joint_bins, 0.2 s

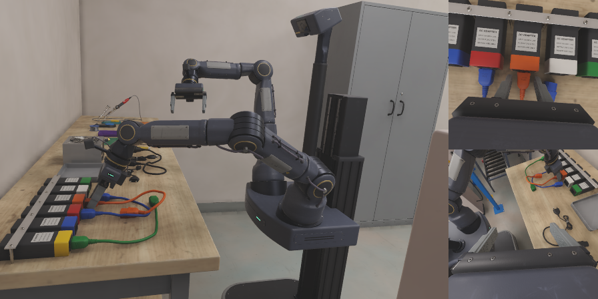R joints -1 3 -3 87 27 83 101, 424 -165 246, 14 72 -68, 97 -25 -7, 110. L joints 7 56 33 52 122 -58 26, 737 188 23, 48 0 -88, 1 -100 0, 45. Torso joints 385. Camera 632 1135 411, -26 -94 -23, -96 25 7

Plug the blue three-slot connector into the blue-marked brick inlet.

128 128 128 128 128 128 128 255 134 117 131 136 131 125 125 104 128
